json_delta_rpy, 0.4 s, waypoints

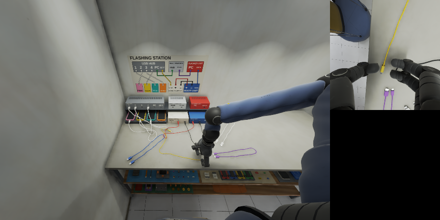R 457 -309 41, 0 -1 -100, 100 -7 0, 26, tips 0 -25 159, 15 23 160, -15 23 160. Base. Camera 139 -21 761, 76 -11 -65, -15 -99 0

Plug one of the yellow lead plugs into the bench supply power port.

{"arm": {"position": {"x": -2.5, "y": -7.6, "z": -17.0}, "rotation": {"roll": 0.1, "pitch": 0.2, "yaw": -0.4}, "grip": 0.12, "thumb": {"thumb_x": 0.0, "thumb_y": 5.5, "thumb_z": -1.5}, "index": {"index_x": 0.0, "index_y": -3.4, "index_z": -1.5}, "middle": {"middle_x": 0.0, "middle_y": -3.4, "middle_z": -1.5}}}
